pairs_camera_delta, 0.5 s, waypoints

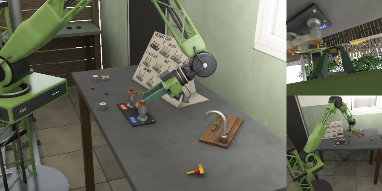R 2 15 1239, -84 52 12, 13 42 -90, 32. Base. Camera 616, 0 -92 -40

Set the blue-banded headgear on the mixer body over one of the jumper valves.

position x=-10 y=-29 z=+31 rotation rx=-3.1 ry=-5.7 rz=+16.1 grip=-11 | base forward=+0 left=+0 turn_left=+0.0
